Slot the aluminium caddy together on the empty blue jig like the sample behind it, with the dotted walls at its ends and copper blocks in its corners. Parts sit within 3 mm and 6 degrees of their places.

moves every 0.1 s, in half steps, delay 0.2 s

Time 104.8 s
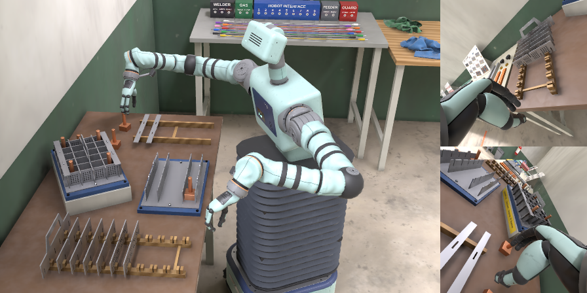C531 R408745725500600499468499405053t512507604i517572605m503572605e469724789 L498749546492600496582509556014t512474605i517448606m504447606e594721561

R478530518
R492518503
hold
hold
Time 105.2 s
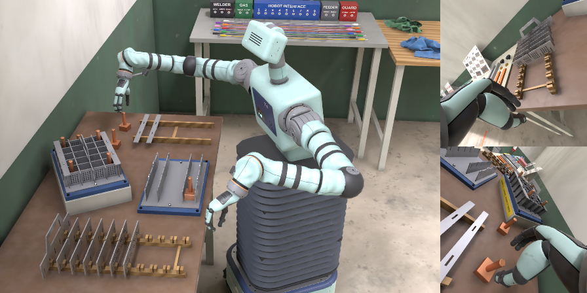C531 R400751736501600499466499406053t512507604i517572605m503572605e469726788 L498749546492600496582509556014t512474605i517448606m504447606e595721561

R502496500
hold
R502500500
R502514500500502502500
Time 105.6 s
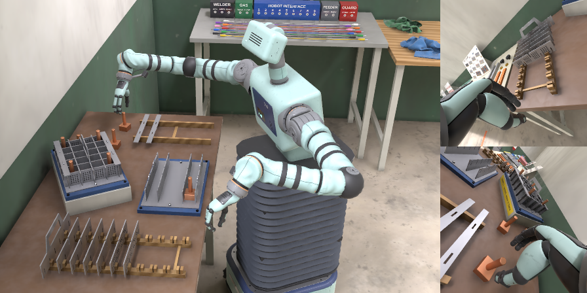C531 R400752736500600500466500406053t512507604i517572605m503572605e469727788 L498749546492600496582509556014t512474605i517448606m504447606e595721561

R502530500
R504548502500502500500
R504560502
R502562500
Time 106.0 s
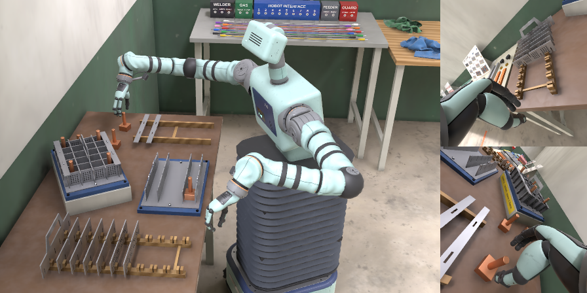C531 R400755736500600500465500406053t512507604i517572605m503572605e470729789 L498749546492600496582509556014t512474605i517448606m504447606e595721561

R502556500
R502542502
R502528502
R502512500
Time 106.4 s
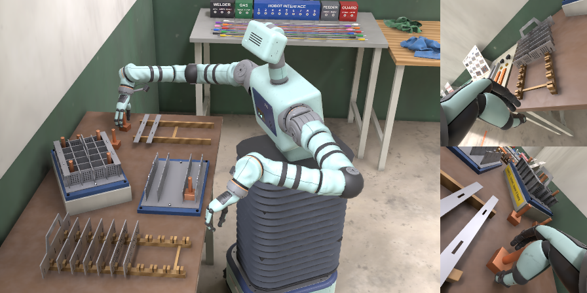C531 R400769736500600500465500406053t512507604i517572605m503572605e471736789 L498749546492600496582509556014t512474605i517448606m504447606e595721561

hold
hold
Rt500503500i500498500m500497500
Rt500505500i500495500m500495500
Rt500505500m500495500
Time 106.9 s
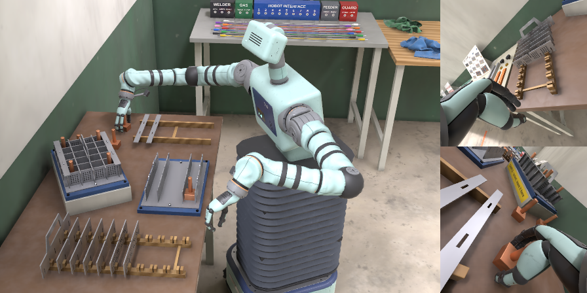C531 R400773736500600500465500407053t512507604i517572605m503572605e472738788 L498749546492600496582509556014t512474605i517448606m504447606e595721561

Rt500505500i500495500m500495500
Rt500504500i500495500m500495500
Rt500504500i500495500m500495500
Rt500504500i500495500m500495500
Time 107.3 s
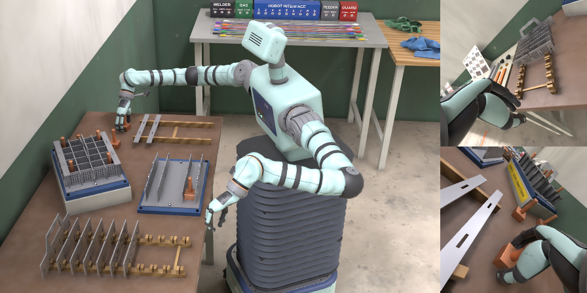C531 R400773736500600500465500407043t512512605i517567605m503567605e472738788 L498749546492600496582509556014t512474605i517448606m504447606e595721561

Rt500499500i500495500m500495500
Ri500497500m500498500
Rt501508499i500496499m500498499
Rt501518497i500492498m500497499
R504498502t502523495i500488497m500495498
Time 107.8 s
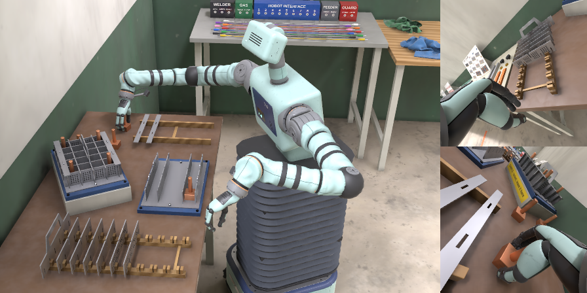C531 R400773736500600500465500407036t512512605i517561606m503561605e472738788 L498749546492600496582509556014t512474605i517448606m504447606e595721561

Rm500494498
Rt502521495i500486497m500492498
hold
Rt502521495
hold
R502494500
R504476500
R508452501
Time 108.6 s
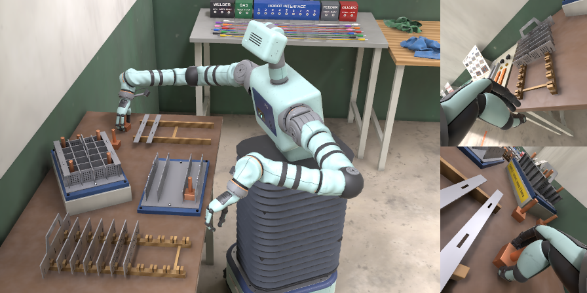C531 R400773736500600500464500407032t512515604i518560606m503560605e472738788 L498749546492600496582509556014t512474605i517448606m504447606e595721561

R510422499
R517400496
R528400481
R542414462500498500500
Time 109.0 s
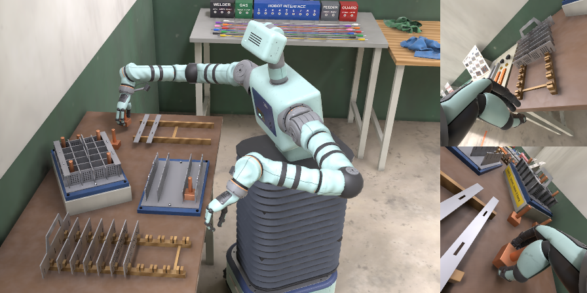C531 R401764736500600500465500407032t513515605i518560606m503560605e471733790 L498749546493600496582509556014t512474605i517448606m504447606e595721561

R556446441500496498500
R566476424498494496500
R571492419498494496500
R573496417498494498500
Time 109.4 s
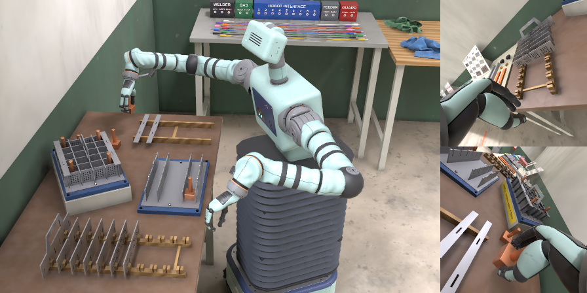C531 R409748728500600500466500406032t513515605i518560606m503560605e471725792 L498749546492600496582509556014t512474605i517448606m504447606e595721561

R573494417498494498500
R571494417498494498500
R571494415498494498500
R569494415498494496500
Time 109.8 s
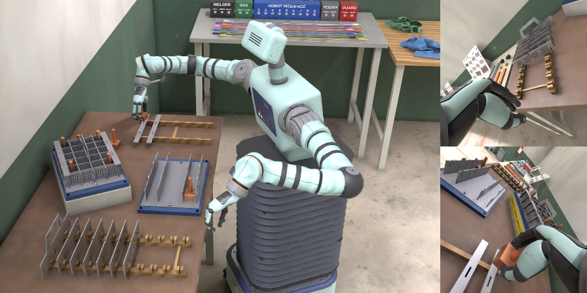C531 R424747710502600500470501405032t513515605i518560606m503560605e469725789 L498749546493600496582509556014t512474605i517448606m504447606e595721561

R563494412498494496500
R558494407498494498500e465516430
R550496403496494498500e466516418
R541496400496494496500e469510410
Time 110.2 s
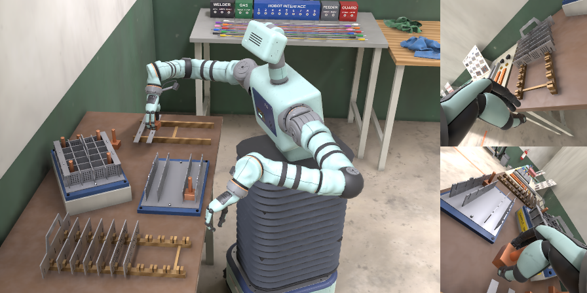C531 R439747691504600500474501404032t513515605i518560606m503560605e463725780 L498749546492600496582509556014t512474605i517448606m504447606e595721561

R531494399498492496500
R521494396498492498500
R511494393498492498500
R503494394498492498500
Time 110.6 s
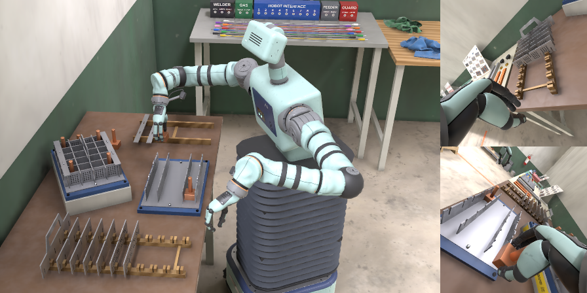C531 R448747669507600500478501402032t513515605i518560606m503560605e457727761 L498749546493600496582509556014t512474605i517448606m504447606e595721561

R495494395496492498500
R489494394496494498500
R487494396496494500500
R487494396496492500500
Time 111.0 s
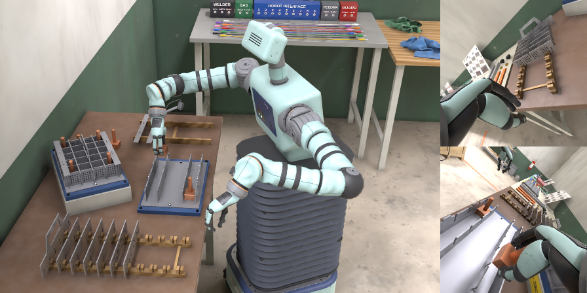C531 R448747645509600500485502401032t513515605i518560606m503560605e455726737 L498749546493600496582509556014t512474605i517448606m504447606e595721561

R488498400496494500500
R489504410498494500500
R494518443
R498528476
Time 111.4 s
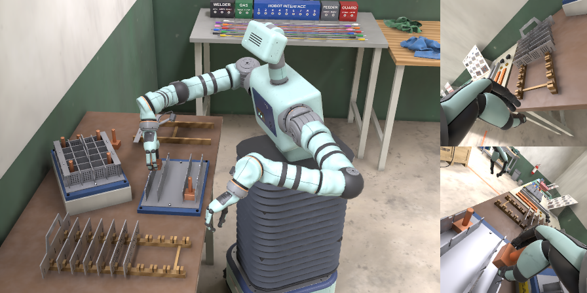C531 R446747621512599500490501401032t513515605i518560606m503560605e461722713 L498749546493600496582509556014t512474605i517448606m504447606e595721561

R498518496
hold
R500496504498500500500
hold
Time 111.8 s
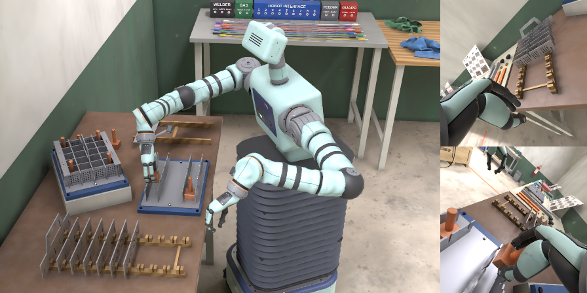C531 R445752613512599500492501400032t513515605i518560606m503560605e466722703 L498749546492600496582509556014t512474605i517448606m504447606e595721561

hold
hold
hold
hold
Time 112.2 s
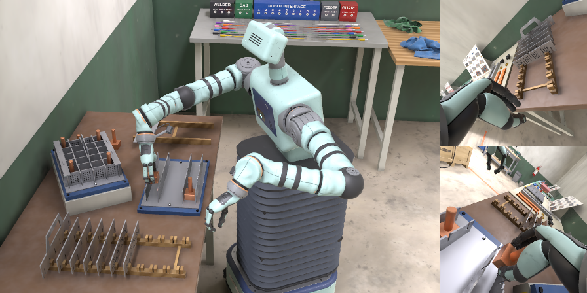C531 R444752613512599500492501400032t513515605i518560606m503560605e466722703 L498749546492600496582509556014t512474605i517448606m504447606e595721561

R504492504
R503492506
hold
hold
hold
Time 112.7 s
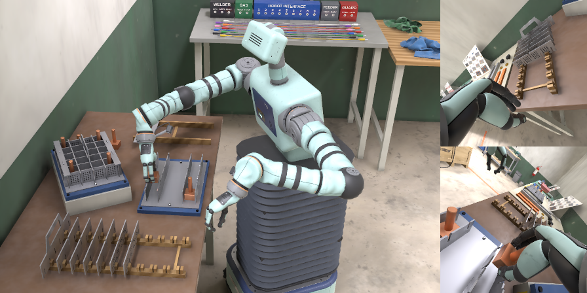C531 R444752613512599499492500400032t513515605i518560606m503560605e466722703 L498749546492600496582509556014t512474605i517448606m504447606e595721561

R504502502498500502500
R504508504
R502508504
R502506504498500500500
R502502504
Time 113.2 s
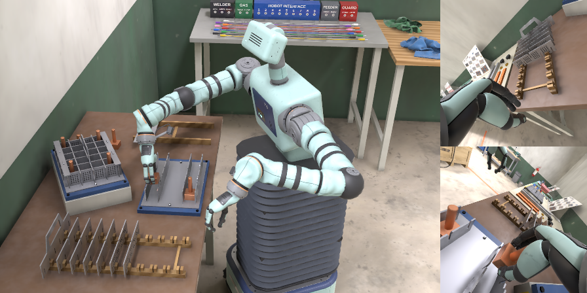C531 R444754613511599499492500400032t513515605i518560606m503560605e466724704 L498749546492600496582509556014t512474605i517448606m504447606e595721561

R500498504
R500498504
R500498504500500502500
R502498504501500508500
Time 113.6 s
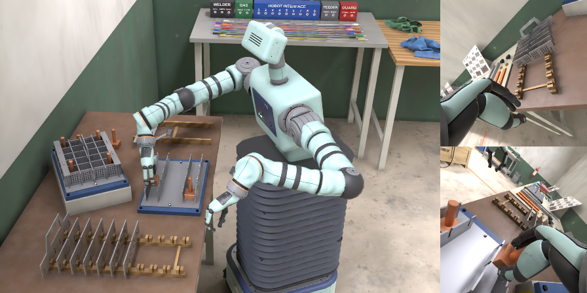C531 R444756613511599498492499400032t513515605i518560606m503560605e466725704 L498749546492600496582509556014t512474605i517448606m504447606e595721561

R506502503501500512500
R508506503500500516500
R508508505500500516500
R506504505
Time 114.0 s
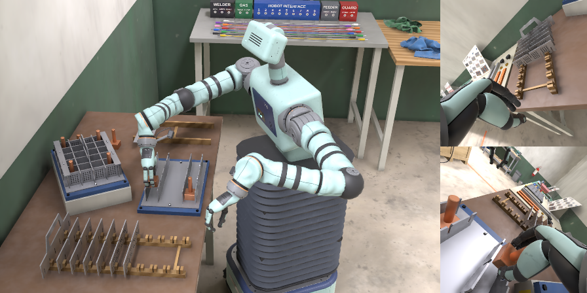C531 R444757613506600498492499400032t513515605i518560606m503560605e465726705 L498749546492600496582509556014t512474605i517448606m504447606e595721561

hold
hold
hold
R504504502
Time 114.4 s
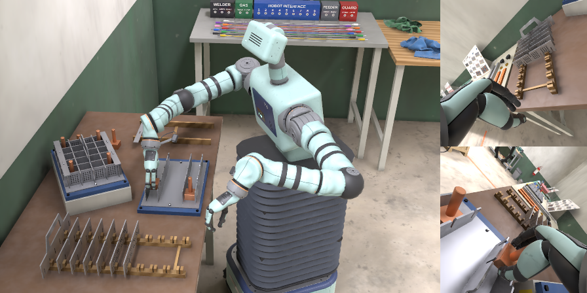C531 R444759613499600499492499400032t513515605i518560606m503560605e465727707 L498749546492600496582509556014t512474605i517448606m504447606e595721561

R504518502
R502526504
R502528504
R502524504
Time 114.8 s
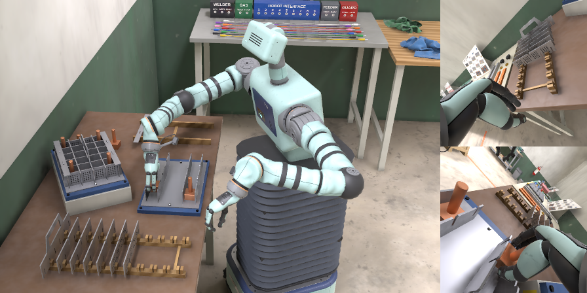C531 R445763613499600499492499400032t513515605i518560606m503560605e465729707 L498749546492600496582509556014t512474605i517448606m504447606e595721561

R502516502500500500500
R504506502
Rt502516497i499489497m501494498
R502494504t501506499i500496499m500498499
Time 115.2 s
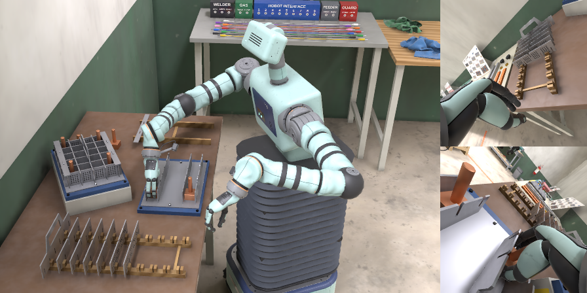C531 R444768613500600499492499400032t513515605i518560606m503560605e466732707 L498749546492600496582509556014t512474605i517448606m504447606e595721561

Rt500499500i500501500m500501500
Rt500499500i500501500
Rt500498500i500502500m500502500
Rt500498500i500502500m500503500
Rt500495500i500507500m500506500
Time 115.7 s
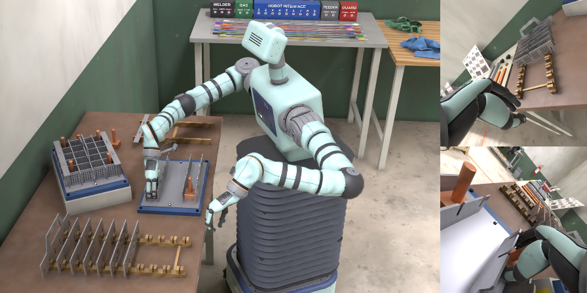C531 R444768613499600499492499400036t513513605i518562606m503562605e466732707 L498749546492600496582509556014t512474605i517448606m504447606e595721561

Ri500507500m500506500
Rt500498500
Ri500502500
Rt500501500
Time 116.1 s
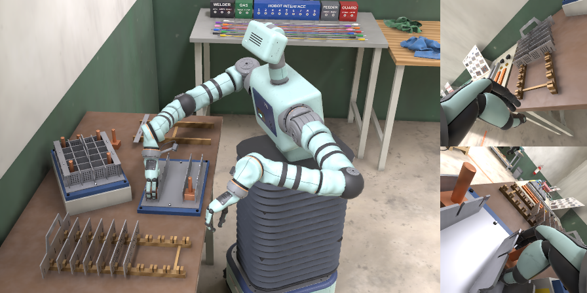C531 R444768613499600499492499400047t513509605i518568606m503568606e466732707 L498749546492600496582509556014t512474605i517448606m504447606e595721561

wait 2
R502476502
R502454502
R502436504
R503422506
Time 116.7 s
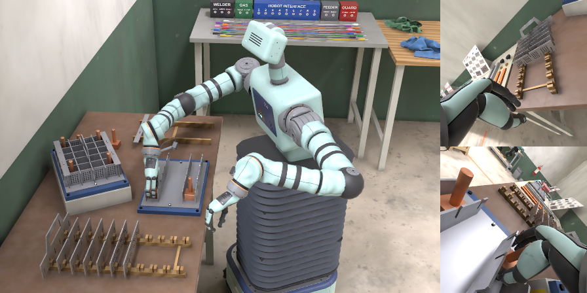C531 R444765613499600499492499400047t513510605i518569606m503569605e466731706 L498749546492600496582509556014t512474605i517448606m504447606e595721561

R503412512500504500500
R504410523500508500500t500497500i500503500m500503500
R509438549500520500500
R512472578500530498500
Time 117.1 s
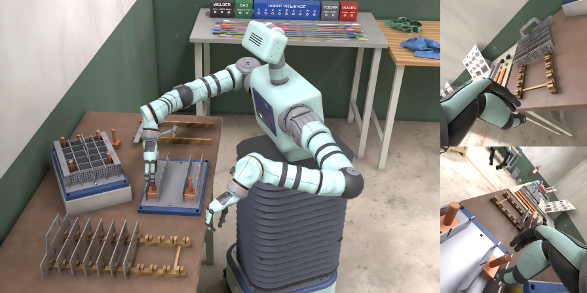C531 R445748614499600499490499401047t513510605i518569606m503569605e464723707 L498749546492600496582509556014t512474605i517448606m504447606e595721561

R513492590500534498500
R513498590502536498500
R513500588502536498500
R513498588502536498500
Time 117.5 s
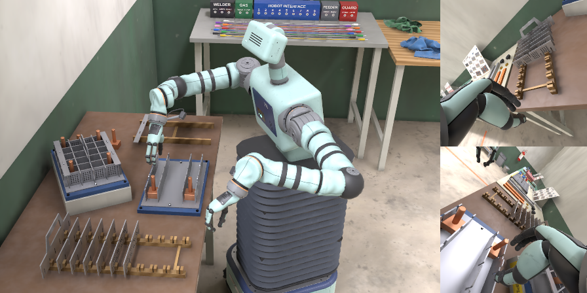C531 R447743630499600498468498405053t513507605i518572606m503572605e457721722 L498749546492600496582509556014t512474605i517448606m504447606e595721561

R513498588502536498500
R511500590502534498500
R507500587502534498500
R499500584502536498500
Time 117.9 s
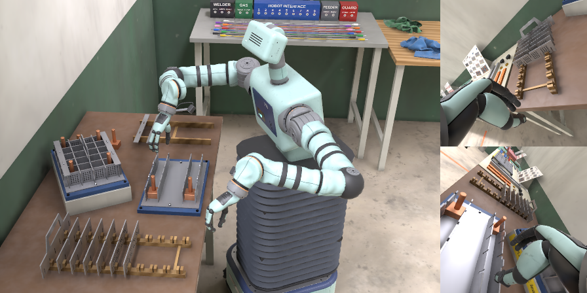C531 R449743649499600499443498418053t513507605i518572606m503572605e454718739 L498749546492600496582509556014t512474605i517448606m504447606e595721561

R490500579502536498500
R482500575502536498500
R473500570500536498500
R461500566500536498500
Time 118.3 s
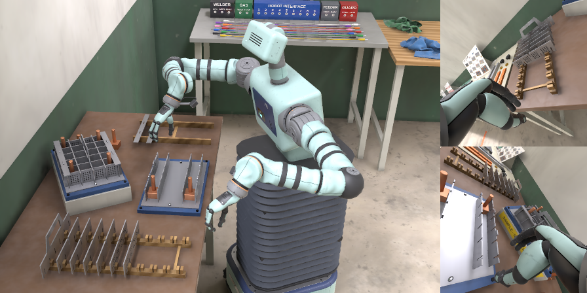C531 R448743667499600499424499435053t513507605i518572606m503572605e454713754 L498749546492600496582509556014t512474605i517448606m504447606e595721561

R449502563502536498500
R440500558502536498500
R430500553502536500500
R423502548502536500500
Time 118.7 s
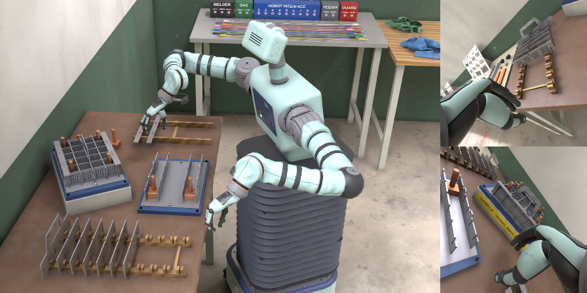C531 R438744680500600499409500459053t513507605i518572606m503572605e457710764 L498749546492600496582509556014t512474605i517448606m504447606e595721561

R417502546500536500500
R411500543500536502500
R409500543500536502500
R411504543500534502500
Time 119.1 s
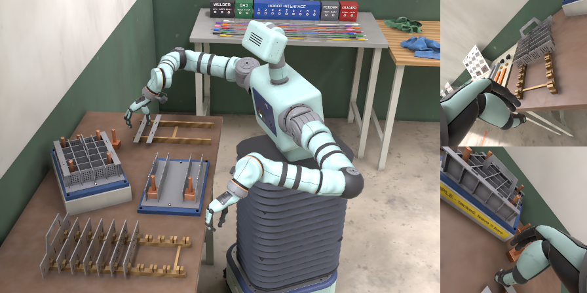C531 R421744690501600500401501485053t513507605i518572606m503572605e458709768 L498749546492600496582509556014t512474605i517448606m504447606e595721561

R413512539502532502500
R422520534502528502500
R448526521500516502500
R473528509500506502500
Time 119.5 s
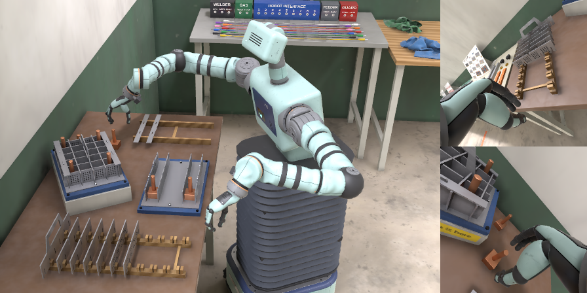C531 R401747699501600500401501511053t513507605i518572606m503572605e457710765 L498749546492600496582509556014t512474605i517448606m504447606e595721561

R491518505
hold
hold
hold
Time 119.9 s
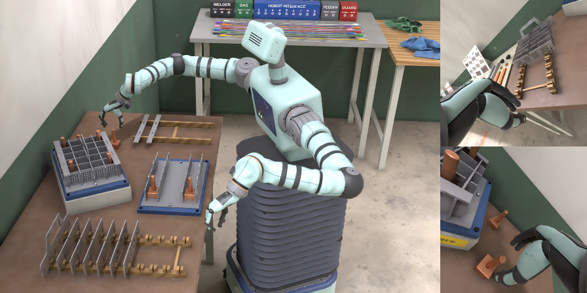C531 R395752701501600500401501516053t513507605i518572606m503572605e456713763 L498749546492600496582509556014t512474605i517448606m504447606e595721561

hold
hold
R500498500
R500498498
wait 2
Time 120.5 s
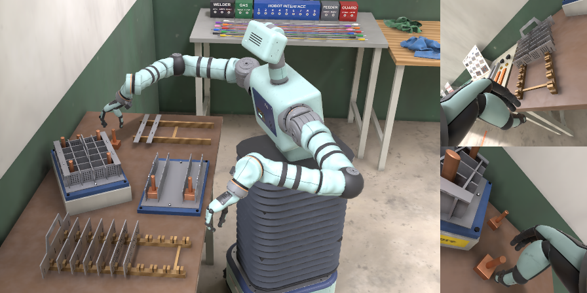C531 R395752701500600500401500516053t513507605i518572606m503572605e456713763 L498749546492600496582509556014t512474605i517448606m504447606e595721561

hold
R502512502500502500500
R502532502500504502500
R502550502500504502500
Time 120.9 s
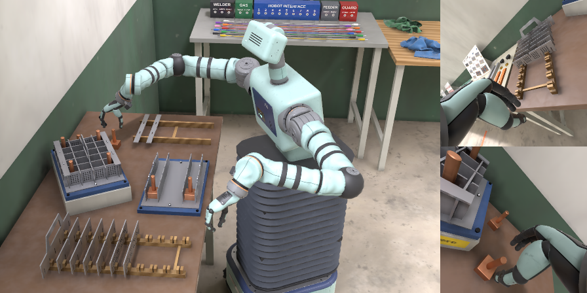C531 R395752700500600500401500516053t513507605i518572606m503572605e456713762 L498749546492600496582509556014t512474605i517448606m504447606e595721561

R502560502
R502560502
R502554502
R502542502
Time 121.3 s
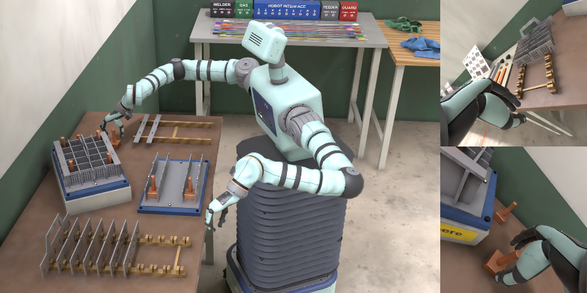C531 R395764700500600500402500518053t513507605i518572606m503572605e456718762 L498749546492600496582509556014t512474605i517448606m504447606e595721561

R502528502
R502512502
hold
hold
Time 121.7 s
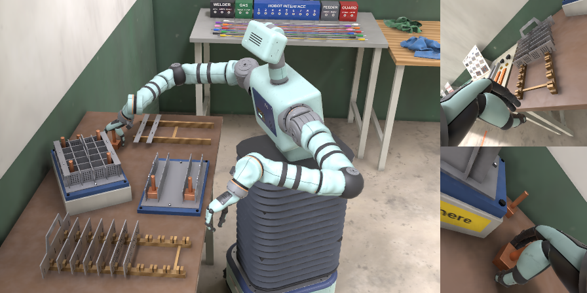C531 R395773700500600500402500518053t513507605i518572606m503572605e456724762 L498749546492600496582509556014t512474605i517448606m504447606e595721561

Rt500505500i500497500m500495500
R502498502
Ri500496500m500495500
Rt500504500i500496500m500495500
Rt500504500i500496500m500495500
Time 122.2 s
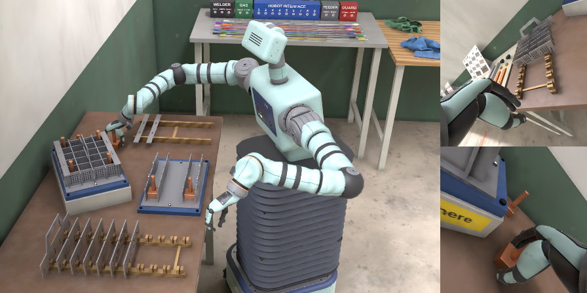C531 R395773700500600500402500518046t513511605i518570606m503568606e456724762 L498749546492600496582509556014t512474605i517448606m504447606e595721561

Rt500504500i500495500m500494500
Rt500504500i500494500m500494500
Rt500504500i500494500m500499500
Rt500499500i500493500
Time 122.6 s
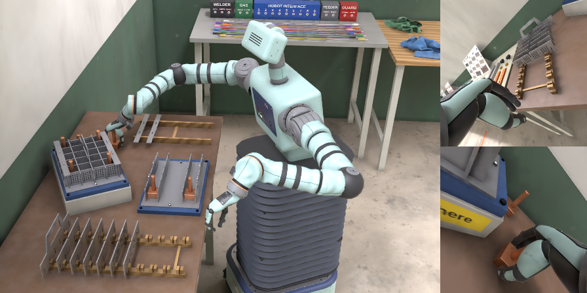C531 R395773700500600500402500518037t513514605i518564606m503563606e456724761 L498749546492600496582509556014t512474605i517448606m504447606e595721561

Rt500504499i500496499m500497499
Rt501513498i500492498m501493498
Rt501521495i499488497m501492498
Rt502522495i499487497
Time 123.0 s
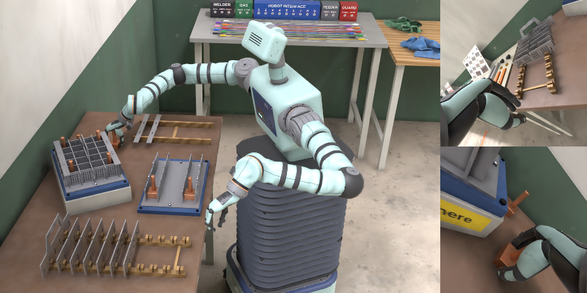C531 R395773700500600500402500518034t513515605i518561606m503561605e456724762 L498749546492600496582509556014t512474605i517448606m504447606e595721561

Rt502522494i499486496m500491497
R502496502
hold
Rt502521495
R504486502
R506466503
R508440501
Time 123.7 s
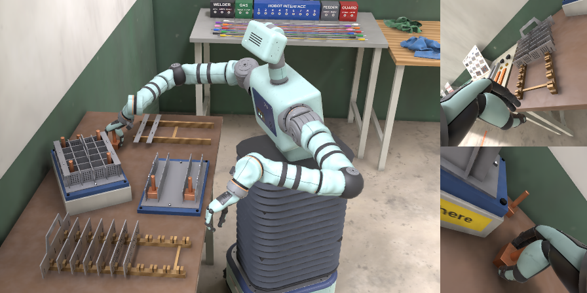C531 R395773700500600500402500518032t513516604i517560605m503561605e456724762 L498749546492600496582509556014t512474605i517448606m504447606e595721561

R512414501
R521402496500498500500
R531404489498490498500
R544426480498480498500
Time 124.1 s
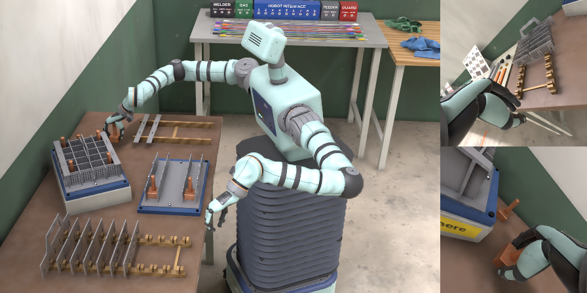C531 R396762700499600500402499518032t513515604i517560605m503560605e456719763 L498749546492600496582509556014t512474605i517448606m504447606e595721561

R553458473498472498500
R558484468498466498500
R560492468498464498500
R562494466498464498500
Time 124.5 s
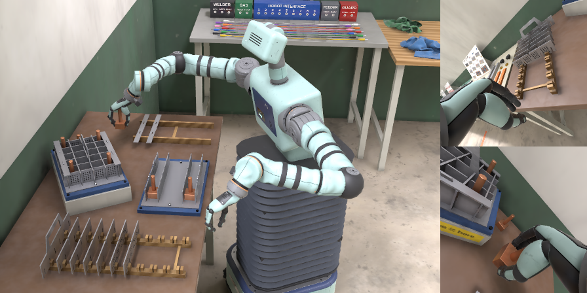C531 R405748696500600499400500504032t513515605i517560605m503560605e457712765 L498749546492600496582509556014t512474605i517448606m504447606e595721561

R562496466496464498500
R562496466496464496500t500522495m500492498
R560496466496464496500
R560494466496464498500
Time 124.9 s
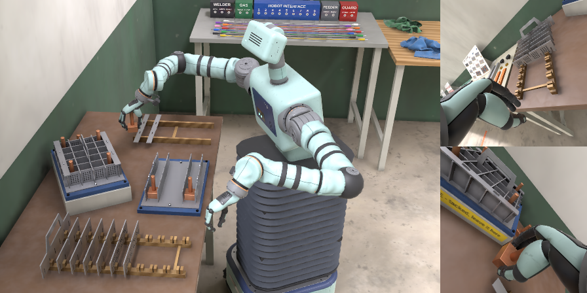C531 R418747688502600498403501478032t513515605i517560605m503560605e457713767 L498749546492600496582509556014t512474605i517448606m504447606e595721561

R560494466498464498500
R560496466498466498500
R560496466496466498500
R560494468496464498500
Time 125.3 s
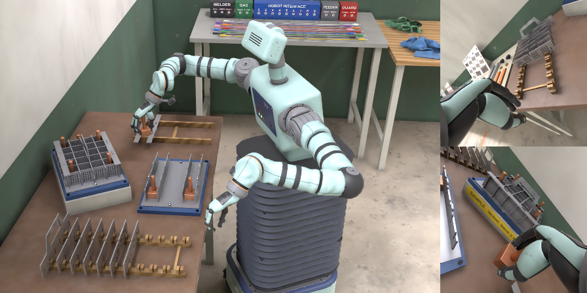C531 R431747680504600497412502452032t512515605i517560605m503560606e457715767 L498749546492600496582509556014t512474605i517448606m504447606e595721561

R560494468496464498500
R560494468498466498500
R560496468498466496500
R560494468496466496500
